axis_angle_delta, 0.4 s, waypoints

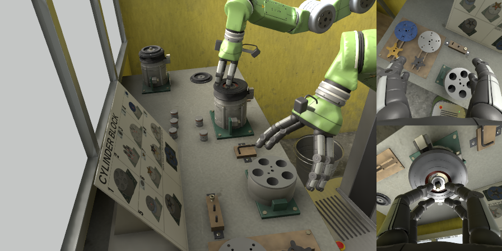R 549 -167 176, 16 -10 -98, 55 84 0, 21, tips 18 -18 146, 18 19 146, -18 18 146, -18 -18 147. L 591 289 199, 54 9 -84, 21 -98 3, 126, tips 18 74 147, 18 -74 147, -18 -74 147, -18 74 147. Base. Camera 899 690 637, -19 -80 -57, -96 29 -8

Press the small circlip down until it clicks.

right position: -0.2 0.1 -0.2; rotation: 0.13 0.62 -0.78 0.5; gripper: 2.1; thumb: 0.0 0.0 0.0; index: 0.0 0.0 0.0; middle: 0.0 0.0 0.0; ring: 0.0 0.0 0.0
left position: 0.1 0.0 0.0
base: 0.0 0.0 0.0
